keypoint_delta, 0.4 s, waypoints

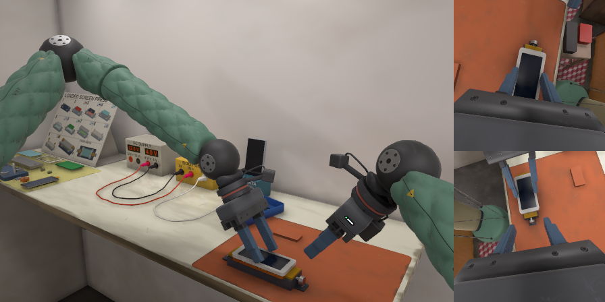R 169 330 598, -49 79 36, 59 0 81, 57. L 77 385 667, 45 83 -33, -59 0 -81, 46. Camera 1297, 0 25 97, 100 0 0

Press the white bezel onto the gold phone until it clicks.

R500500500500500500500500500 L500518500500500500500500500
